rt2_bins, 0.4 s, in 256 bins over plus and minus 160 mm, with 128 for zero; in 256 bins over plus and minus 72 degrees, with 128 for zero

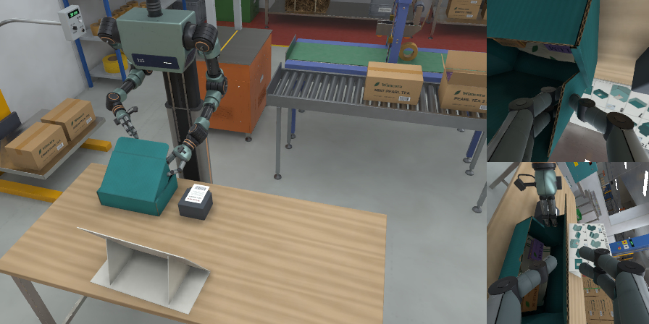R 338 -57 247, 60 74 -32, 46 1 89, 28, tips 0 -23 145, 12 22 147, -12 22 147. L 438 140 131, 81 -38 -45, 31 93 -22, 0, tips 0 8 144, 12 -5 146, -12 -7 146. Base. Camera 1692 905 1297, -75 -24 -62, -28 96 -4

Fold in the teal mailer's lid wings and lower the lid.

0 149 134 115 129 129 128 199 128 128 128 128 128 128 128 128 128 128 128 128 128 128 128 255 128 128 128 128 128 128 128 128 128 128 128 128
